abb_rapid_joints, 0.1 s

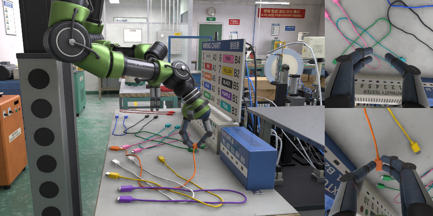R joints -23 -20 99 -34 -55 -121, 364 -154 70, 0 0 -100, -93 38 0, 10, tips 0 -14 144, 12 13 146, -12 13 147. L joints -36 -24 113 -34 -112 -60, 259 160 132, 0 0 -100, 0 100 0, 27, tips 0 22 146, 12 -21 146, -12 -22 146. Torso joints 816. Base. Camera 147 -1000 383, 12 97 -22, 99 -13 0
T_ROB_R: MoveAbsJ [-23.2,-19.8,99.5,-34.2,-54.8,-120.7], vmax, fine, tool0;
T_ROB_R: g_MoveTo 10.4;
T_ROB_R: Set_thumb [0.0,-14.2,144.3];
T_ROB_R: Set_index [11.5,13.0,146.4];
T_ROB_R: Set_middle [-11.5,13.4,146.6];
T_ROB_L: MoveAbsJ [-36.2,-24.1,113.0,-33.7,-111.7,-59.9], vmax, fine, tool0;
T_ROB_L: g_MoveTo 27.0;
T_ROB_L: Set_thumb [0.0,22.4,145.6];
T_ROB_L: Set_index [11.5,-21.5,146.4];
T_ROB_L: Set_middle [-11.5,-21.9,146.4];
Set_torso [815.8];
Set_base [0.0,0.0,0.0];

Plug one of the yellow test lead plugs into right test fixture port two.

T_ROB_R: MoveAbsJ [-30.0,-29.6,108.7,-30.1,-49.5,-130.0], vmax, fine, tool0;
T_ROB_R: g_MoveTo 0.0;
T_ROB_R: Set_thumb [0.0,12.6,129.4];
T_ROB_R: Set_index [11.5,-9.2,135.7];
T_ROB_R: Set_middle [-11.5,-10.5,134.6];
T_ROB_L: Set_thumb [0.0,22.5,144.9];
T_ROB_L: Set_index [11.5,-21.4,146.4];
T_ROB_L: Set_middle [-11.5,-22.3,146.2];
Set_base [0.0,-0.1,0.0];
